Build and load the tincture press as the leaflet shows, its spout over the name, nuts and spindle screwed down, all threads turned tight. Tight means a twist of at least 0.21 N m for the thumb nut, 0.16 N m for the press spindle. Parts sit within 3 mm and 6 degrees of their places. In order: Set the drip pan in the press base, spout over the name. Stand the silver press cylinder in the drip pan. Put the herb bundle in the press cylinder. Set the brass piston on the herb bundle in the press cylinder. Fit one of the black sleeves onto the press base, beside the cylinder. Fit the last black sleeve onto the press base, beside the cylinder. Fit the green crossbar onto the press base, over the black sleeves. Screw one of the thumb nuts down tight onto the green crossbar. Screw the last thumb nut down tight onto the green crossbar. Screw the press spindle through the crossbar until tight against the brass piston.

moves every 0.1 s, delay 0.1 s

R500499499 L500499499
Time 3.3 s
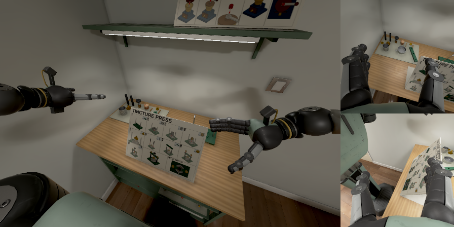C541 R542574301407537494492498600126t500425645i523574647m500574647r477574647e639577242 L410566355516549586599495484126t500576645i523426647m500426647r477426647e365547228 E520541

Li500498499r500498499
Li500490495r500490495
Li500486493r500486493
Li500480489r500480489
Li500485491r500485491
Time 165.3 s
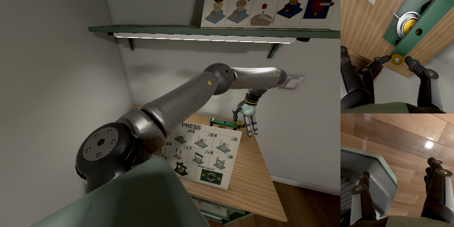C541 R554780158514599495512494401126t500425645i523574647m500574647r477574647e530634149 L603622372500600500462500592034t500527645i523398629m500475647r477400631e538538338 E558541

L498499499500445500500e501501499
L499499499500445500500e501502499
L499499499499449500500e501501499
L498499499500469500500
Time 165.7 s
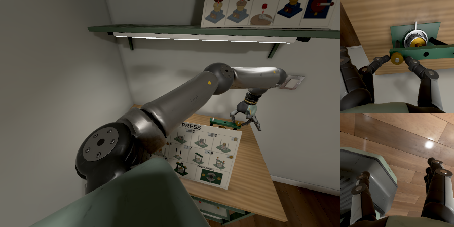C541 R554780158514599495512494401126t500425645i523574647m500574647r477574647e530634149 L603621373500600500406500533034t500527645i523398629m500475647r477400631e537538338 E558541

L498499500500489500500
hold
hold
Lt500498500m500502500r500498498
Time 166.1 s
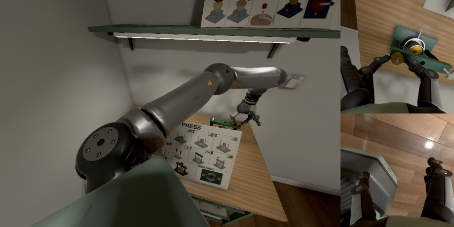C541 R554780158514599495512494401126t500425645i523574647m500574647r477574647e530634149 L603621373500600500400500506034t500527645i523398629m500475647r477400631e538538338 E558541

L499500499500502500500t500494500m500505500
Lm500505500
L498500499501501500500t500494500m500505500
L498500499501502500500t500499500m500502500
L499499499500509500500t500489496i500502502m500517494r500498498
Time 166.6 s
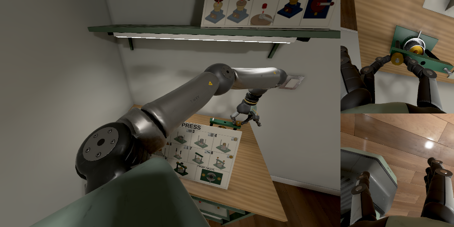C541 R554780158514599495512494401126t500425645i523574647m500574647r477574647e530634149 L603622373500600500400500508026t500523646i523398629m500479647r477400632e538538338 E558541

L499499499500519500500t500478490i500506505m500533483r500501501
L499500499500533500500t500470485m500543474r500504503
L498499499500546500500i500506505m500541475r500506505
L499499499500552499500t500470485i500506505m500542475r500506505
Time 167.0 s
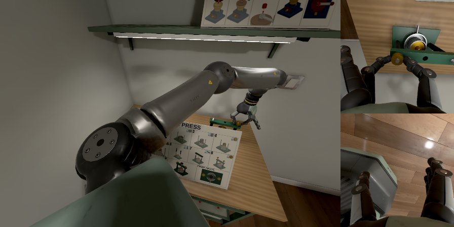C541 R554780158514599495512494401126t500425645i523574647m500574647r477574647e530634149 L603622372500600500407500536022t500521645i523402633m500481646r477403634e537537338 E558541

L499499499500552499500i500507505r500507505e499496500
L499498499501552500500i500507505r500505503e502500498
L499499499501552500500e503503498
L499499499500553500500i500505503e502503499
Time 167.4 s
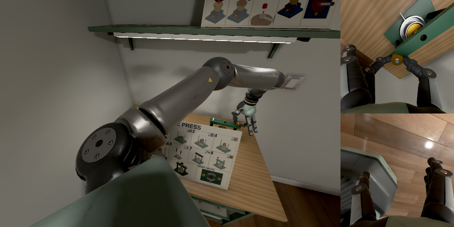C541 R554780158514599495512494401126t500425645i523574647m500574647r477574647e530634149 L603622372500600500452500587022t500521645i523409638m500481646r477411640e536534338 E558541

L499499499500553500500e502501498
L499499499501552500500e502501498
L499498499501553500500i500503501e501502499
L499499499500553500500e502501498
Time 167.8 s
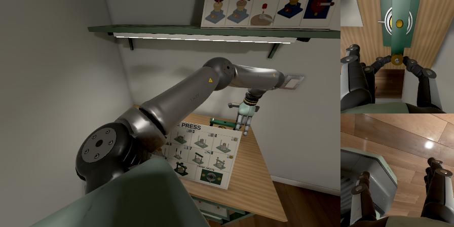C541 R554780158514599495512494401126t500425645i523574647m500574647r477574647e530634149 L603622372500600500538500592022t500521645i523414642m500481646r477416643e536534338 E558541

L498499499500553500500i500503502e501501499
L498498499501552500500i500505502e501503500
L498499499501552500500e500501500
L498499499500553500500i500502501e501501499
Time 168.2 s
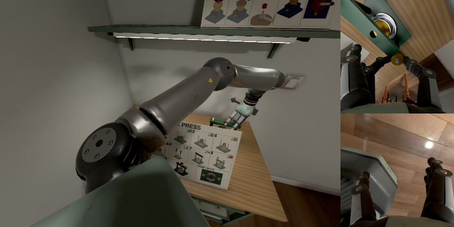C541 R554780158514599495512494401126t500425645i523574647m500574647r477574647e530634149 L603622372500600500593500537022t500521645i523418644m500481646r477416643e536534338 E558541

L498498499500550500500i500502501e502501498
L499499499500539500500e501502499
L498499499500529499500e501502500
L498498499500524499500
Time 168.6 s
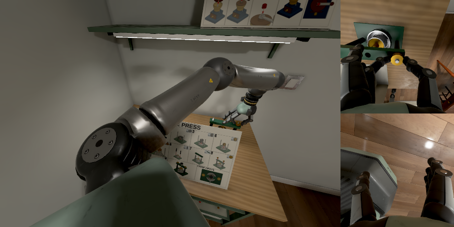C541 R553780158514599495512494401126t500425645i523574647m500574647r477574647e530634149 L603622372500600500596500472022t500521644i523421645m500481646r477416643e536534337 E558541

L498499499501523500500e501501499
L498499499501523500500
L498498499500523500500e502503499
L498499499500523500500
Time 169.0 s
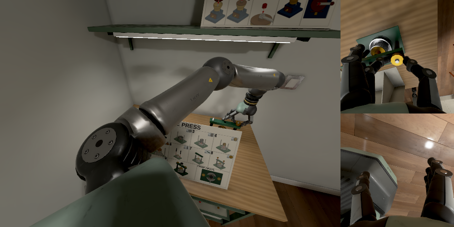C541 R553780158514599495512494401126t500425645i523574647m500574647r477574647e530634149 L603622372500600501576500435022t500521644i523422645m500481646r477416643e536533338 E558541

L498499499500521500500
L498498499500514500500
hold
hold
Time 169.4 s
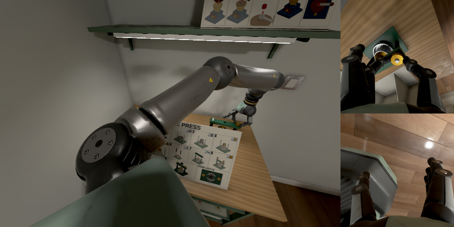C541 R554780158514599495512494401126t500425645i523574647m500574647r477574647e530634149 L603622372500600500555501417022t500521645i523422645m500481646r477416643e536533337 E558541

Lt500477490m500533483r500496498
L498497499t500492497m500512496r500499499
Lt500501500m500500501r500501500
Lm500500499
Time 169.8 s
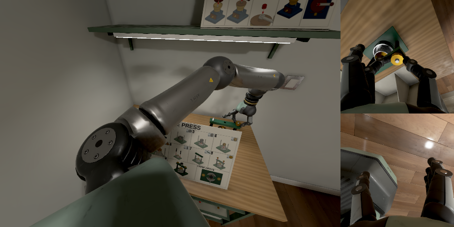C541 R553780158514599495512494401126t500425645i523574647m500574647r477574647e530634149 L603622372500600500555501417023t500521645i523422645m500480646r477414642e536533337 E558541

Lt500501500m500500499r500500501
Lm500500499r500498499
L499498500t500502500i500495498m500498500r500496498
L499496500t500507500i500489494m500494500r500492495
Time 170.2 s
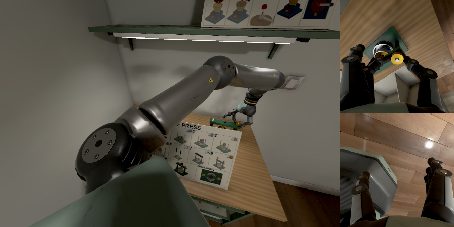C541 R554780158514599495512494401126t500425645i523574647m500574647r477574647e530634149 L603622372500600500555500416027t500523645i523422645m500478646r477416643e536533338 E558541

L498491500t500509500i500486492m500493500r500488492
L497486501500498499500t500506500i500484489m500495500r500488491
L493485505500493499500i500487491r500492494
L489486511500487500500i500490492r500494495
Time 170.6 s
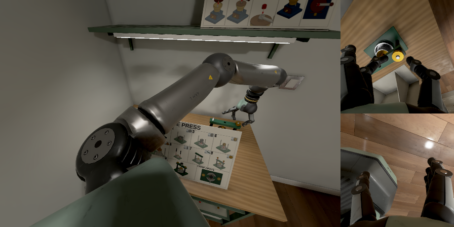C541 R554780158514599495512494401126t500425645i523574647m500574647r477574647e530634149 L603618373500600500557500418041t500531645i523406636m500471646r477403634e535531338 E558541

L483491518499480500500i500494495r500496496
L478496525499472500500
L471502532500464500500i500498498r500498498
L466507537500458500500r500496496
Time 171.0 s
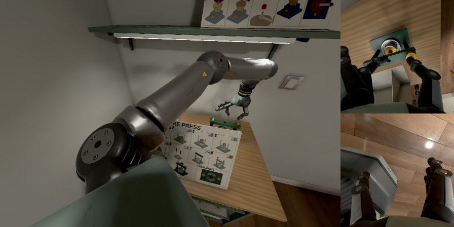C541 R554780159514599495512494401126t500425645i523574647m500574647r477574647e530635149 L596614381500600500578500437042t500531645i523399630m500471646r477400632e532530342 E558541

L462512539500454500500r500496496
L460515538500452500500
L458516534499451500500
L457516530499451500500
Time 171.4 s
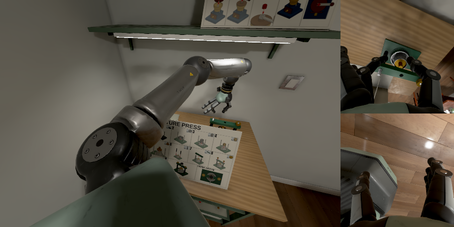C541 R554780158514599495512494401126t500425645i523574647m500574647r477574647e531634149 L581620397500600500600500501042t500531645i523398629m500471646r477401632e523536351 E558541

L455516527499451500500
L453515523499451500500e464509520
L452513521499451499500e458504519
L452512519499452499500e455506517
